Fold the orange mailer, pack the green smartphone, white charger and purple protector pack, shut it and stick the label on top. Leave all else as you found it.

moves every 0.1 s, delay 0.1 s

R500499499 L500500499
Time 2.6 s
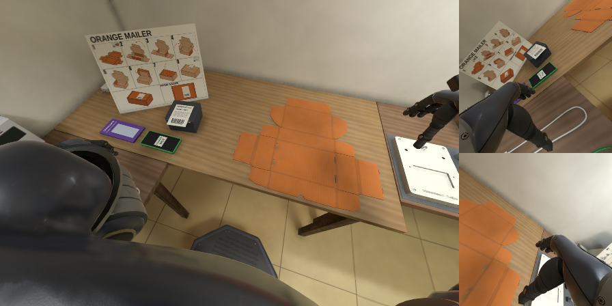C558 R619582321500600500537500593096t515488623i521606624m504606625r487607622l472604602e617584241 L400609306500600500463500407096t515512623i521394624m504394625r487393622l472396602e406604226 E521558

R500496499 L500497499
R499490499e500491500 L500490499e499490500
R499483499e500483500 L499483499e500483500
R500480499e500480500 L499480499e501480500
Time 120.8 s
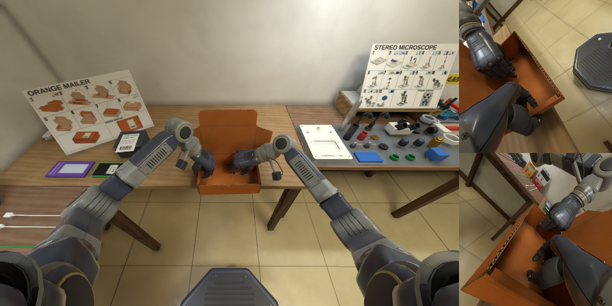C548 R506645351480597515402480499011t515529624i516565625m506543575r490540566l478539560e580614283 L468641346467594500406467498000t516464622i519444622m506455566r490458559l479459553e409602295 E500548

Lt501497499i500502499m500501500l500500501
Lt500501500i499499500m500501500r500500501
Lt500502500i500499500
Li500499500
hold
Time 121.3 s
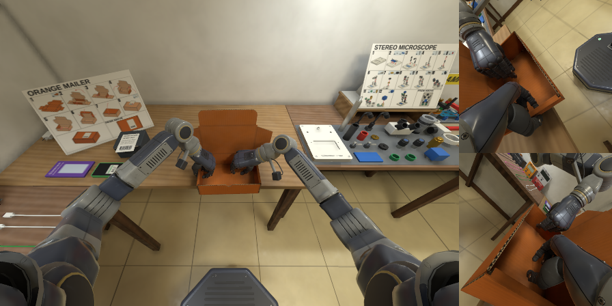C548 R506645351480597515402480499011t515529624i516565625m506543575r490540566l478539560e580614283 L468641345467594500406467498003t515467622i517442623m506456566r490458560l478459554e409602295 E500548

Lm500499500
Lt500499499
hold
Rt501484502
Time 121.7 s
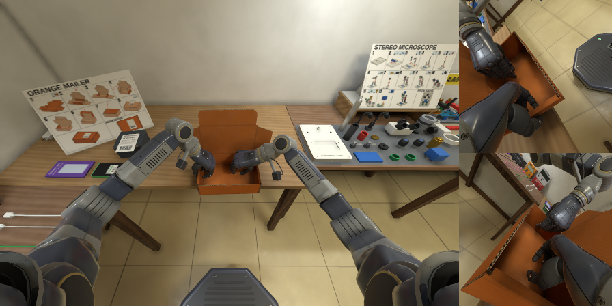C548 R506645351480597515402480499011t515529624i516565625m506543575r490540566l478539560e580614283 L468641345467595500405467498004t515467622i517441623m506455566r490458560l478459554e409602295 E500548

L501501501499500501500t500499500
L502502500499500505500i500501499
L504503500500500509500t500498500
L505504500500500510500
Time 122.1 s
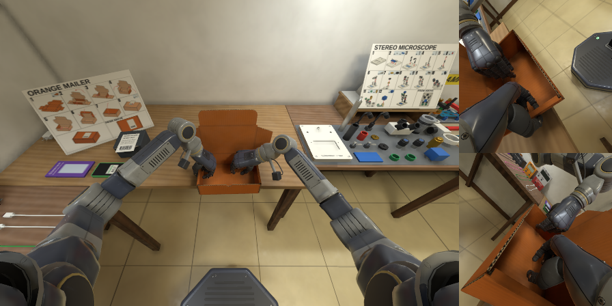C548 R506645351480597515402480499011t515528624i516565625m506543575r490540566l478539560e580614283 L468641345461592499408461498004t515468622i517442622m506455566r490458560l478459554e411600297 E500548

L505503501500501509500t501497499
hold
Rt501485501 L503501500500500502500t501494499i500500501
L503501500t500499501i498491504m500501506r500501505l501502504
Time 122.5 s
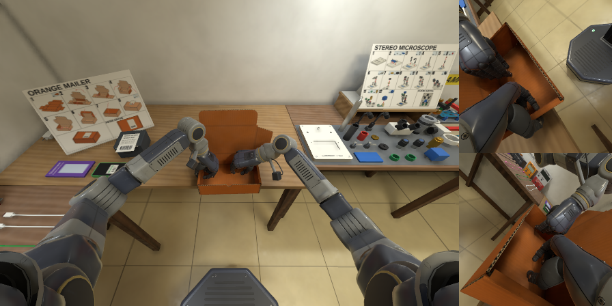C548 R506645351481597515402480499012t515528624i516565625m506543575r490540566l478539560e580614283 L469642346453588500412453498006t516470622i517442622m506455566r490458560l478459554e414599300 E500548

Lt501487497i500505499
Rt501486502 Lt503472490i503521491m500501502r500501501l500500501
Lt504463483i505532483m500500497r500500497l500500498
Rt502487503 Lt503468485i503527485m500500497
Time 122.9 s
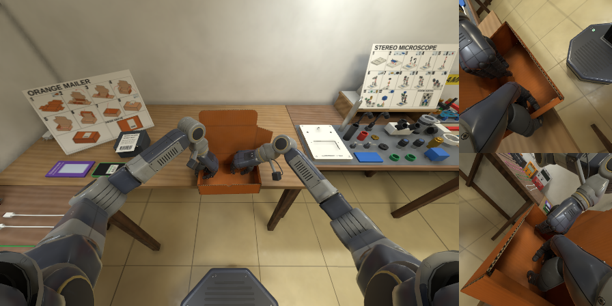C548 R507645351481597515402480499012t515527623i516565625m506543575r490540566l478539560e580614283 L469642346454589500411454498000t517465621i519443623m506456569r490459561l479461556e414599299 E500548

Lt503469485i502528484m500500497r500500497l501499498
Rt502488503 Lm500500497r500500497l501499498
Lm500500497l501499498
Rt502488502 Lm500500497r500499497l500500498
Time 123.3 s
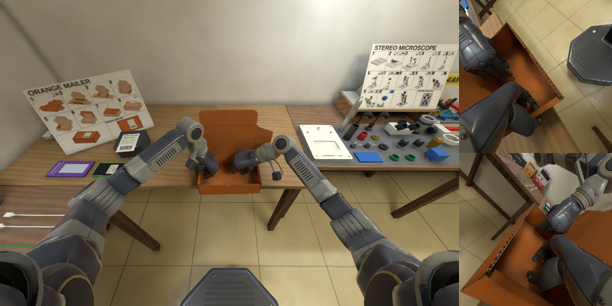C548 R507645352481597515402480499011t515528624i516565625m506543575r490540566l478539560e580614283 L469642346455589500411455498000t516464621i517443622m507456566r490459559l479460554e413599299 E500548

L505501500500500501500
Rt502489502 L503500500500500498500
L502499500500501496500m500499498r499499499l500499499
L502498500500501496500
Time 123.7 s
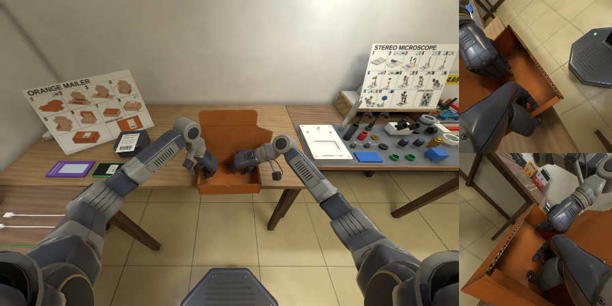C548 R507645351481597515402480499011t515529624i516565625m506543575r490540566l478539560e580614283 L468642345460592499408460499000t516464622i517444622m507456564r490458557l479459552e412600297 E500548

Rt502488503 L501497500501500495500
L500497500501500494500
L500497501500500496500
hold
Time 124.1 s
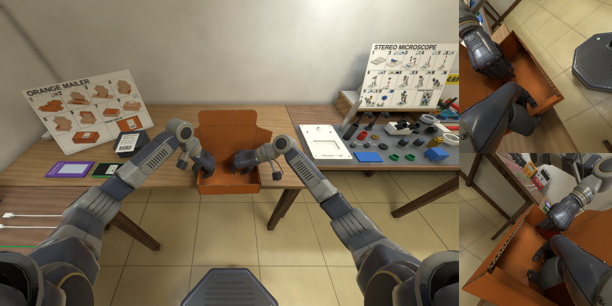C548 R507645351480597515402480499009t515530624i516565625m506543575r490540566l478539560e580614283 L468641345467595499405467499000t516464622i517445622m507454563r490458556l478459552e410602294 E500548

hold
L501500500
Rt502486502 L501502500t504473487i504522488r500499499l500499499
L500504500500500500500t504476489i504519490
L500506500500500501500t503478491i503518492
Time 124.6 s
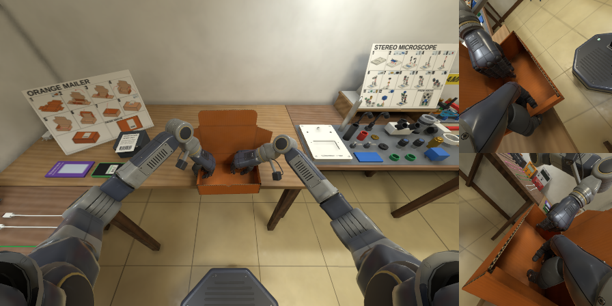C548 R506645352480597515402480499010t515529624i516565625m506543575r490540566l478539560e580614283 L468642346467594500406467499000t516464622i517445622m507454562r490457556l478458551e410602295 E500548

Rt502486502 L500508500t503479492i502516493
L500510500t503480492i503515493
L499511500t503480493i503514494e499501499
Rt502486502 L499511500499500501500t503480493i502512495
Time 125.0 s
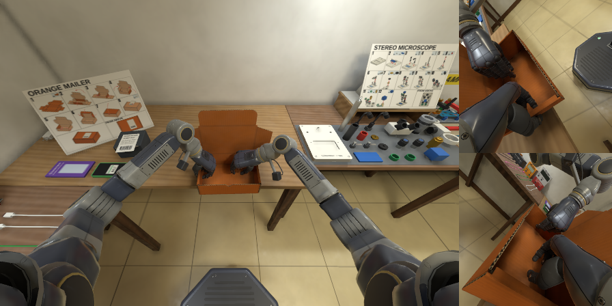C548 R506645352480597515402480499010t514529624i516565625m506543575r490540566l478539560e579614283 L468643346467594501406467498000t516466622i518446621m507455562r490457555l478458551e410602295 E500548

L498511500i501510496
Rt502485502
Lt502480492
hold
Rt503485503
hold
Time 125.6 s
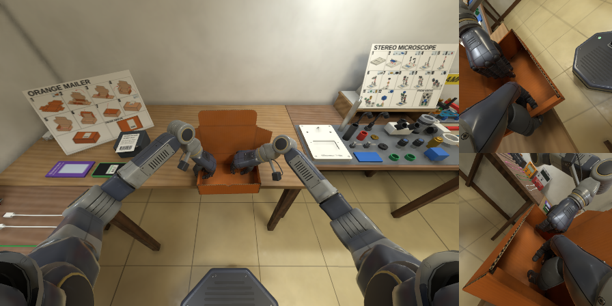C548 R506645352480597515402480499010t514529624i516565625m506543575r490540566l478539560e579614283 L468643346467594500406467499000t516466623i517448621m507455562r490457555l478458551e410602295 E500548

L498508499t501485495i501507498
L498505499t500495499i500502500
L498503500t500501500i500499500
L498503500t500502500i500498500
L498502500500500500500t500503499i500497500
L498496500500500495500t500502500
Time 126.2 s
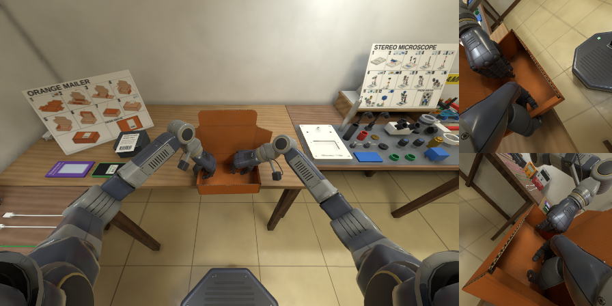C548 R506645351480597515402480499010t515529624i516565625m506543575r490540566l478539560e580614283 L468643346466594500406466499004t516469623i517445621m507455562r490457555l478458551e410602295 E500548

L498490500500500489500i500498500
L498487500500500486500
L497487500500500486500i500501500
L497490500500500485500t500502500i499500501m500501501r500501501l500501501
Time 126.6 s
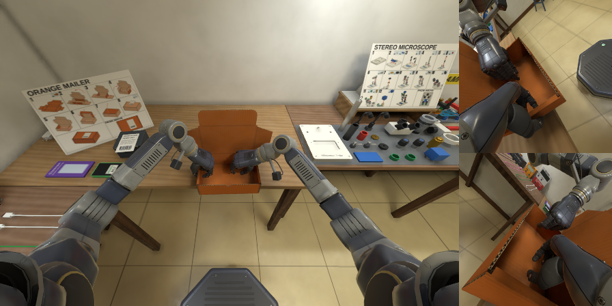C548 R506645351480597515402480499010t515529624i516565625m506543575r490540566l478539560e580614283 L468639345482598500402482499007t516471623i517443621m507455563r490457555l478458551e407605290 E500548

L497494501500500484500t500499501i498491504m500501512r500503511l501503509
L497500501500500487500t499498501i498493504
R500513499 L498505500500500492500i499496502r500501508
R500506498t502485502 L499507500t500496501i500502501
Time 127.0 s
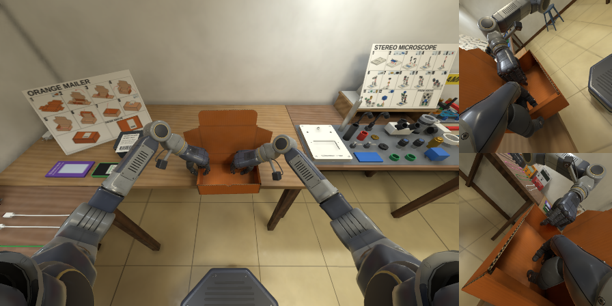C548 R506645351480597515402480499011t515529624i516565625m506543575r490540566l478539560e580614283 L468637346503600501400503499008t515469624i515436625m507457572r490460566l479461559e406610285 E500548

R501496498 L500509500t500496500i500504500
R501487497 L499506500t500496500i500504500
R501479497t502494501 L499501500t500500499i501505500
R501476496t499509499 Lt500501500i501505500
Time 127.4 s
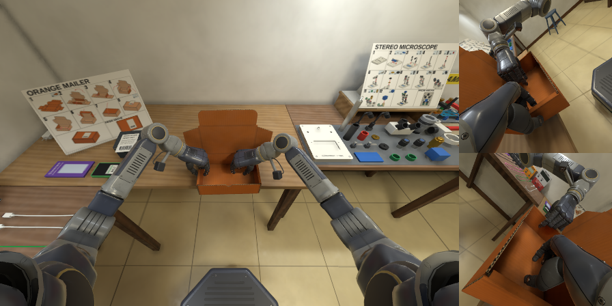C548 R506639350480597514402480499024t517515626i516565625m506543575r490540566l478539560e580613283 L468637345504600501400504499004t515467624i516440625m507456571r490460566l479461560e406610284 E500548

R501477494t498512498 L499502501t500501500i501505500
R502479492t498511498 L499502511499501500500i500505500
R503479491e507493502 L499502522499503500500i500505500e504484520
R504480491 L499503528500504501500t500496499i500503499m499500502
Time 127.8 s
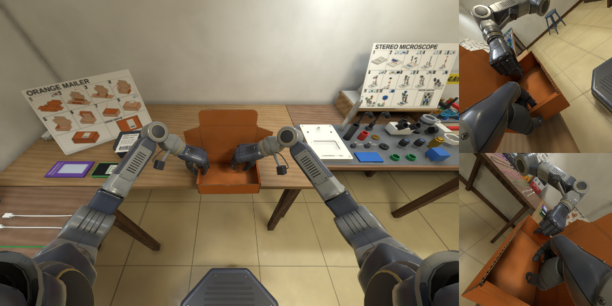C548 R507631347480597514402480499013t515526625i516565625m506543575r490540566l478539560e583611283 L468637348504600500400504500003t515469624i516445626m507456572r490460566l479461560e407607288 E500548

R504480491t500501500 L499503529500504501500t501490497i502508496m499500500r500500498l500500498
R505481490 L500503528500504500500t502483495i503513494m500500497r500500497
R507482490 L499502528500504500500t502482494i503514493l501500497
R509485491499502500500 L499502528500504501500i502513494m500500497r500500497
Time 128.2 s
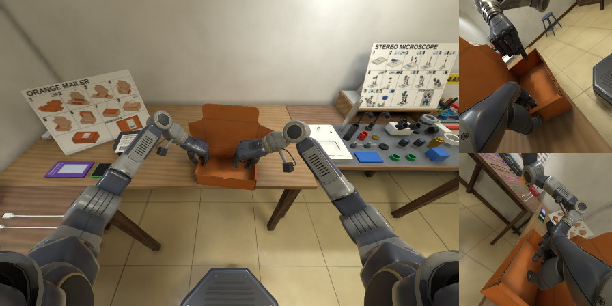C549 R509622343480597514402480499012t515528624i516565625m506543575r490540566l478539560e586610283 L468637361504600500400504507000t516467624i518447625m506456570r490460564l479461558e412599298 E500548

R511489492499505500500 L500501526500504501500t501488496i501511495
R513493493499507500500 L500501516t500497499i500504499m500500501r500500501l500500501
R514495493499507499500 Lt500502500i499500500
R515496494499507499500 Lt500503500i499499500
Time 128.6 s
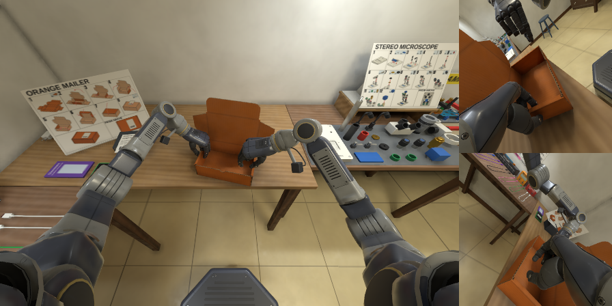C549 R514618340481597515402480507012t515528625i516565625m506543575r490540566l478539560e588611278 L468637369504600499401504511000t515466624i518446625m506456569r490460563l479461557e418593304 E500548

R516497494499508500500e508502488 Lt501504500i500497499
R517498494498508500500 Lt500505500i500496499
R517498494498508499500 L500498499500499500500i499492500m500500502l500500501
R516498495499508499500 L500483498500493500500t499511501i498485501m500500503r500500501
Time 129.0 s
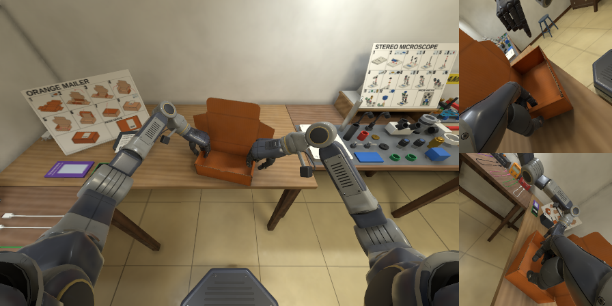C549 R522617338483597515404480519012t515528625i516565625m506543575r490540566l478539560e591612273 L468637370504600499401504511007t516471624i518442624m506456569r490460564l479461558e418593304 E500548

R516498494499508499500 L499467496500486500500i498486501m500500503r500500502l500500501e483498493
R516497493499507499500 L498463491501483501500t500506500l500500501
R516497493499507499500 L497467487500483502500i499496500m500500502
R517497494499508500500 L496474482499483502500
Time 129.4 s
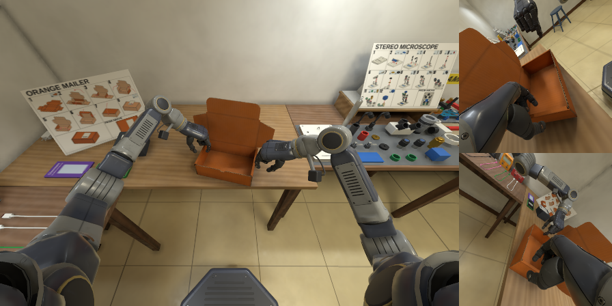C549 R529616335486598515407482531012t515528625i516565625m506543575r490540566l478539560e593614267 L467625367503600501400503490023t515480624i516428625m506456573r490460566l479461559e410594299 E500548

R516498495499507500500 L495481480499485502500
R509499497499504500500 L496490486500491501500
R503499499 L499496495
hold
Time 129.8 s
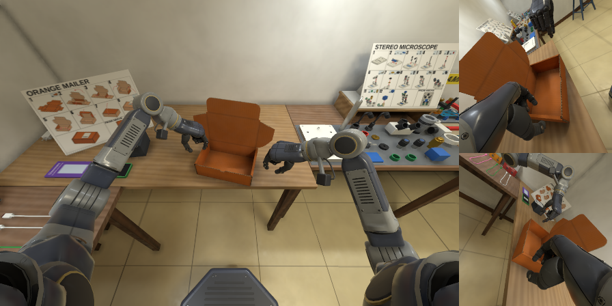C548 R534615334487598515410482539012t515528625i516565625m506543575r490540566l478539560e593615264 L465618361500600501404501473023t515480624i515427625m506456574r490460566l478461559e405596295 E500548

R500500499500500499500
hold
L500499498500500500500
hold
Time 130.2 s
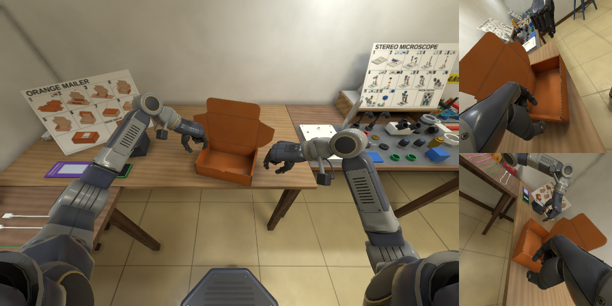C549 R534615334488598515409483539012t515528625i516565625m506543575r490540566l478539560e593615264 L465618361500600500404501473023t515480624i515427625m506456574r490460566l478461559e405596295 E500548

hold
hold
L499500499
L499499498
hold
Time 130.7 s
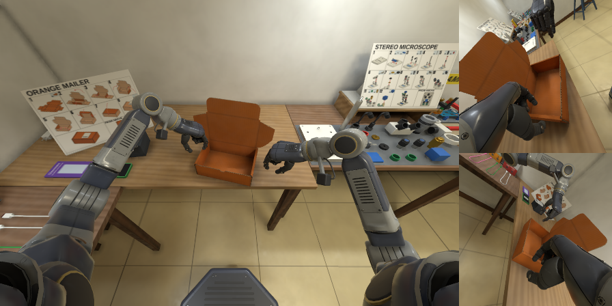C549 R534615334488598515409483539012t515528625i516565625m506543575r490540566l478539560e593615264 L465618361500600500404500473023t515480624i515427625m506456574r490460566l478461559e405596295 E500548

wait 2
Lt500501500i500498500m500500501
Lt500508502i501490502m499500511r500501505l501501501
Lt500519502i502480501m498491532r499498527l502503513
Lt500527500i503477500m497462547r496472551l499491538
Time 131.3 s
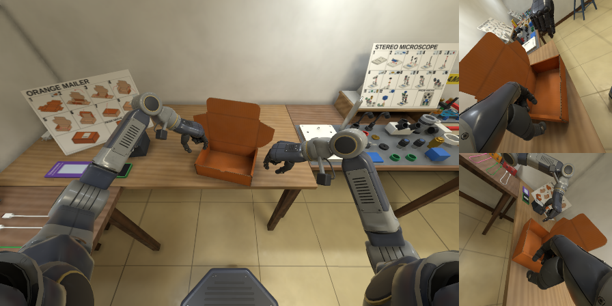C549 R534615334488598515409483539012t515528625i516565625m506543575r490540566l478539560e593615264 L465618361500600500404500473037t515488626i516416627m506456587r490462574l480463563e405596295 E500548

Lt500524497i505482498m498440538r497441549l493459547
Li504487497m499448518r499442528l491435529
Lm501475502r501465506l494446506
Lm501490499r501484498l499472493
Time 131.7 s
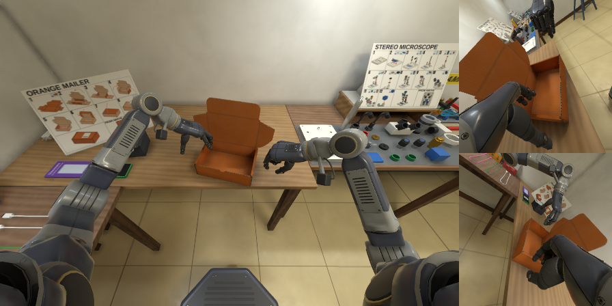C549 R534615334488598515409483539012t515528625i516565625m506543575r490540566l478539560e593615264 L465618361500600500404500473096t515511623i521399626m504398625r488402623l471405607e405596295 E500548

Lr500491498l500490495
R499500499 L499500499t500496502i500499500m500502501r500498499l500499500
R494505497504501498500 L491499496500497500500i501500500m500504500
R487511494509501496500 L481498492500493500500r500503500
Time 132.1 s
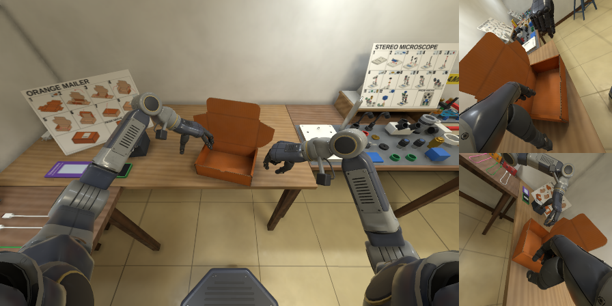C549 R533617333490598519409483539012t515528625i516565625m506543575r490540566l478539560e592616263 L462617360500600500405500470095t515509624i521399626m504398625r488397622l472399604e404596294 E500548

R482514492512501495500 L475496490500491500500e485504485
R481514491512501495500 L474496490500492500500e485503485
R482514492512501495500 L475497491500492500500i499500500e487504485
R483515492511501494500 L476497491500491500500
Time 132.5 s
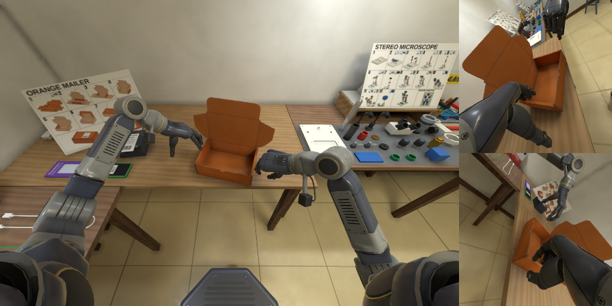C548 R526622331497594534409483537012t515528624i516565625m506543575r490540566l478539560e585624255 L453616357500600500409501459094t515508624i521399626m504399625r488398622l472399604e398598287 E500548

R483516492511501494500e476516474 L475497491500491500500
R483515492512501495500e470516468 L475497491500492500500
R484514492511501495500e466515466 L477498492499492500500
R485512493510501495500e477509472 L479498494499493501500
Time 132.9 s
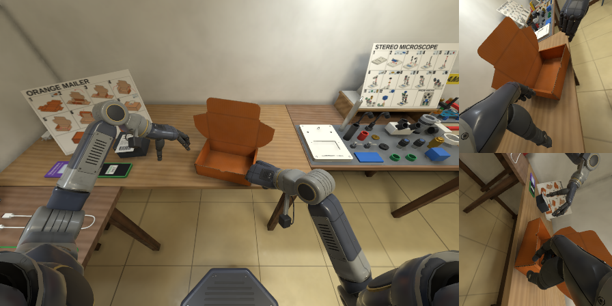C548 R519629329505587549408485536011t515528624i516565625m506543575r490540566l478539560e572631242 L442615354501600500415501448094t515508624i521399626m504399625r488398622l472399604e394601280 E500548

R486512495510501495500e502499481 L479498495500493501500
R488516495510500496500e525491489 L477498495500492500500
R490522496508500497500e534487496 L475498495500491500500
R496529500504500498500e532486502 L475498495500491500500
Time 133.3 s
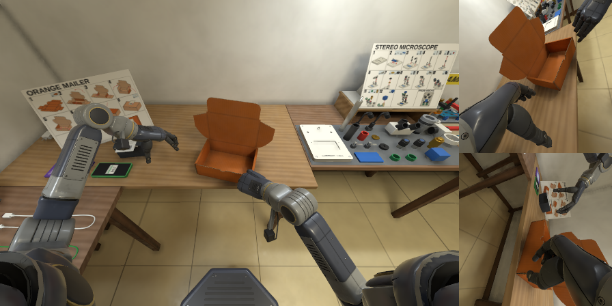C548 R513637329512578562407486535011t515528624i516565625m506543575r490540566l478539560e579628236 L430614352500600500423500436094t515508624i521399626m504399625r488398622l472399604e391602275 E500548

R502528508e521490505 L474499496500491500500
R508515517e507496508 L474500498500491500500
R512503522e500500511 L474500498500491500500
R513500523e499501513 L474500498501491500500
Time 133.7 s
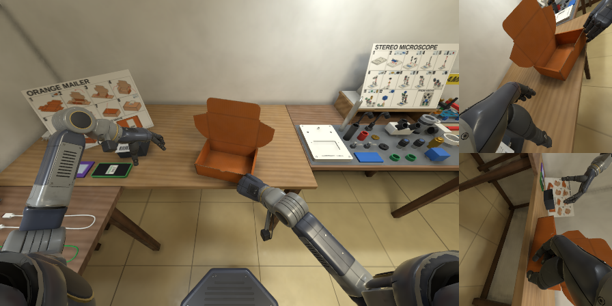C548 R516643335512578562407487535011t515528624i516565625m506543575r490540566l478539560e584626240 L420615351501600500431500427094t515508624i521399626m504399625r488398622l472399604e389603269 E500548

R513500523e501500515 L474500499501491500500
R513500524i499501500e504498517 L474499500500491501500
R513500524e507495518 L474499500500492501500
R513499524e509493519 L475500499500492500500
